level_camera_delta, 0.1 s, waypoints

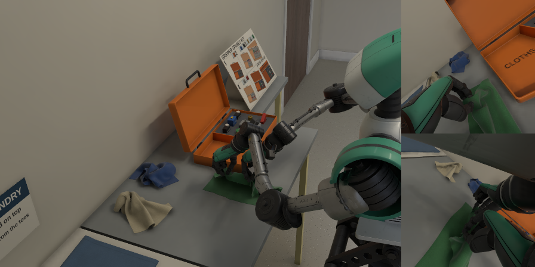R 122 963 1288, 0 100 -1, -92 0 39, 0, tips 17 49 120, 23 56 125, 2 50 122, -10 43 56, -22 42 51. L 30 966 1337, 1 100 0, 93 -1 -36, 0, tips 16 -42 122, 23 -56 124, 6 -56 124, -10 -43 56, -22 -42 51. Base. Camera 1838, -3 51 86, 100 6 0

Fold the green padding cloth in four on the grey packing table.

R506478511500500500500t503523486i497482492m503491494r500500500l501499500 L505477512500500500500t501493497i499504499m500503499r500500500l501500500 B500500500
